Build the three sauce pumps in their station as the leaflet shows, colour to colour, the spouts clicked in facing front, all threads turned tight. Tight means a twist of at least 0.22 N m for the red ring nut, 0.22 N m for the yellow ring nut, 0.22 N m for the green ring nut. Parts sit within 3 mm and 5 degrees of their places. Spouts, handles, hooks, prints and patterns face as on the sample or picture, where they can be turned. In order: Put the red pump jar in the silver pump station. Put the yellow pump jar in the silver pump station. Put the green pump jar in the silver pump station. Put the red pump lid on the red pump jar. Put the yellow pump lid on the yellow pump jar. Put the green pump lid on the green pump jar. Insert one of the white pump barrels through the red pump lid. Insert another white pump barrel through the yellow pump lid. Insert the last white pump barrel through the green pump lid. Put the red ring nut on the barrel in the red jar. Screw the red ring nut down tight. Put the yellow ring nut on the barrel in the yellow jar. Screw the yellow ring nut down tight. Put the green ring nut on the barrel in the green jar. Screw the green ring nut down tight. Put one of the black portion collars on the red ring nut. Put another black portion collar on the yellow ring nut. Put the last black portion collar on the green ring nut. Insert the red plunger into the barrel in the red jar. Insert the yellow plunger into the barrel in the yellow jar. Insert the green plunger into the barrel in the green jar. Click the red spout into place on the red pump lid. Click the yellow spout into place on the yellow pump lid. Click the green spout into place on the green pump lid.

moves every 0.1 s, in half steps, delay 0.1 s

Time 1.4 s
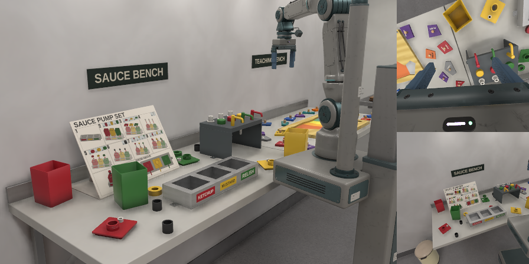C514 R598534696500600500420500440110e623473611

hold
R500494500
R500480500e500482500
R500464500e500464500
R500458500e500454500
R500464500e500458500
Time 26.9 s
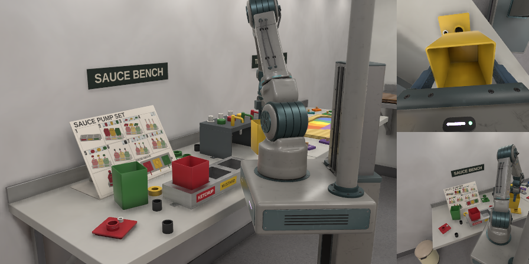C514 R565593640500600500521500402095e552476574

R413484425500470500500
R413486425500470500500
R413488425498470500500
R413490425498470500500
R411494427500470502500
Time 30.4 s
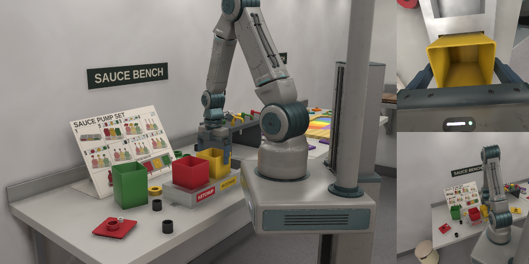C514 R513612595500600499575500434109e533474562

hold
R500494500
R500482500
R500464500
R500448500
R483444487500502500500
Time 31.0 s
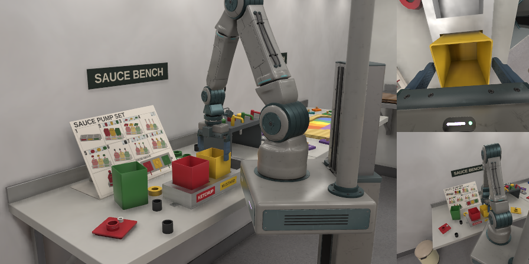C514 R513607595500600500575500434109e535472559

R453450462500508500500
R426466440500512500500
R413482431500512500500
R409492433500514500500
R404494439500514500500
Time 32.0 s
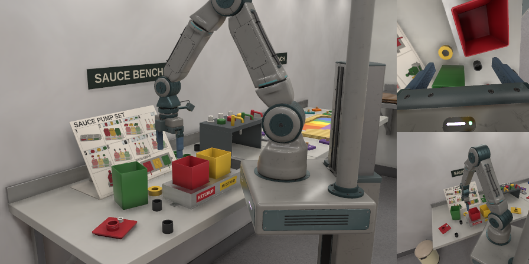C514 R471596569500600500561500421109e525471541

R390498472500512500500
R394500472500510500500
R406504475500508500500
R425510482500506502500
R449516488500506502500
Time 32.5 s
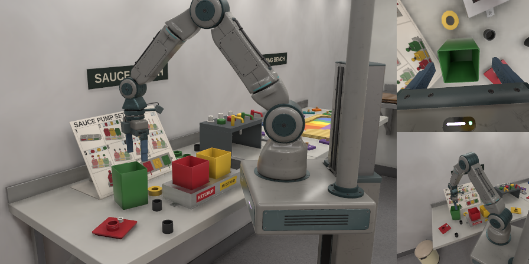C514 R445596562501600500553500415109e509479538

R470516494
hold
R498502500
hold
hold
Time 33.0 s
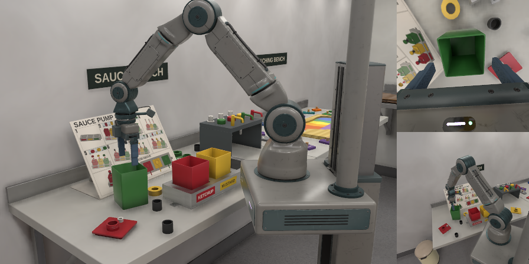C514 R440599561500600500551500414109e504483538

R500518500
R502538500
R502554500
R500554500
R500548500
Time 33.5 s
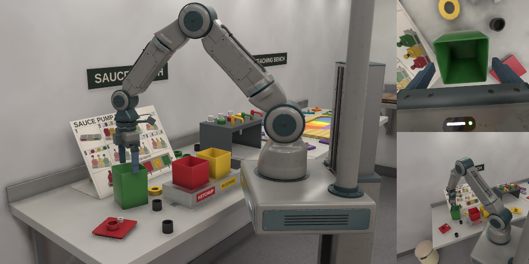C514 R440607561500600500551500414109e501486539

R500538500
R500522500
hold
hold
R500498502500500500482
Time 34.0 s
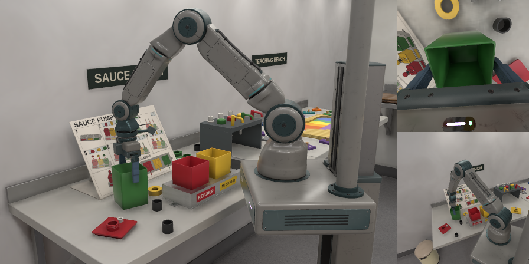C514 R440614561500600500552500414109e496490540

R500500502
hold
hold
R500496500502500500494
R500478500
R502452500
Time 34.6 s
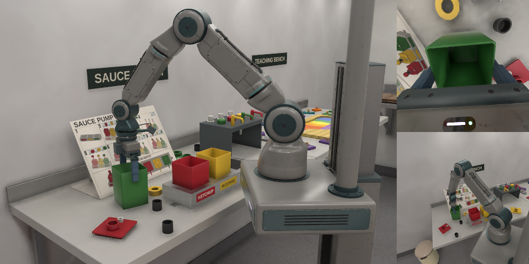C514 R440613561500600500551500414095e497490540

R506422506
R511402517500498500500
R520398534500496500500
R528408550500496500500
R539428569498494500500
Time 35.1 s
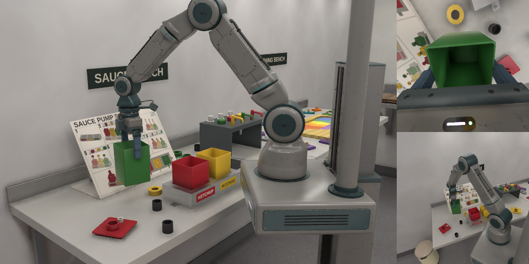C514 R444589567500600500553501415095e510479540

R546448584500492500500
R555466592500492500500
R561476593500492498500
R568482589500490500500
R572482584500490500500
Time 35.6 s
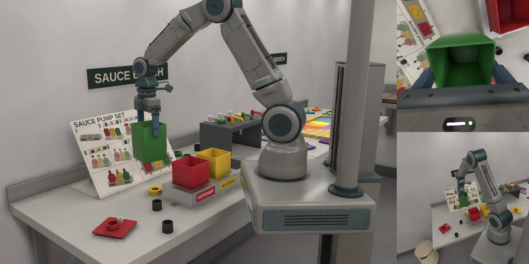C514 R456581588500600500559500419095e518475546

R581482576500492500500
R585480571502492498500
R592480561502492500500
R596482553500492500500
R601484544500492500500
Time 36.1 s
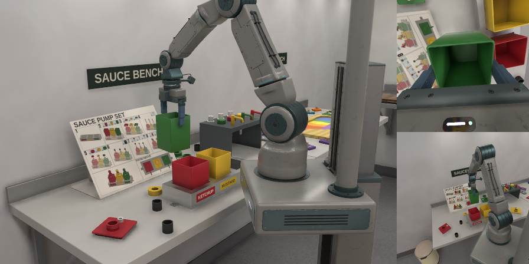C514 R478576606499600500565501424096e529472551

R603484538500492498500
R606484528500492498500
R609484522500492500500
R611484518500492500500
R611486518500494500500
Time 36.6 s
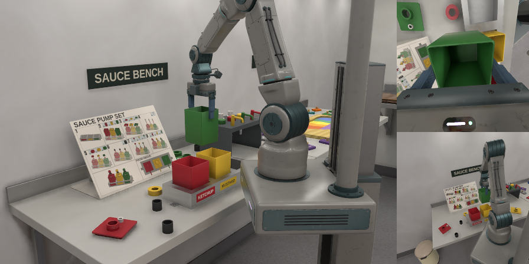C514 R505572615499600500571501429096e542467550

R607500516500494500500
R603520516500494500500
R585550514500494498500
R565576511500496498500
R538586505
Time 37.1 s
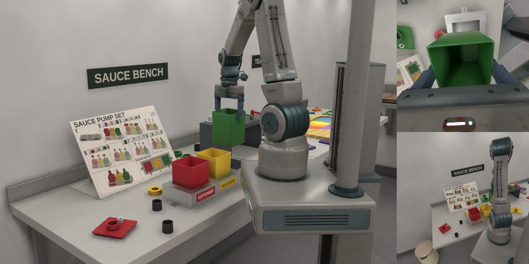C514 R531578619500600500575500433096e550466549

R520582501
R508564501
R502546500
R500524500
hold
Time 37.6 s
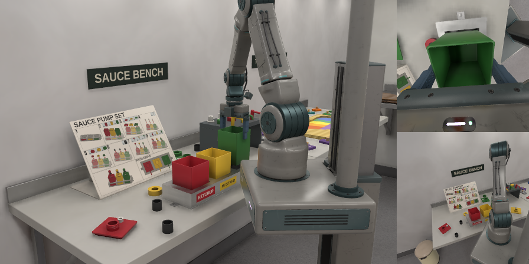C514 R535596620500600500575500434096e545471562

hold
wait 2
R500502500
R500506500
R500512498
R500516498
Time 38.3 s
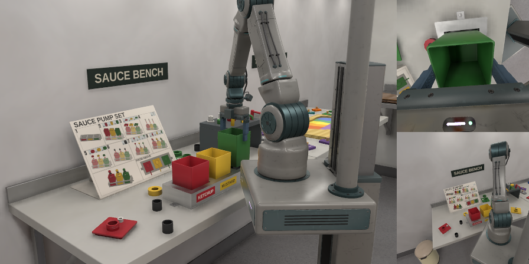C514 R535597620500600500575500434096e545471562

R500520498498498500500
R500524500e485512517
R500532502500500500500
R498540500
R500538500
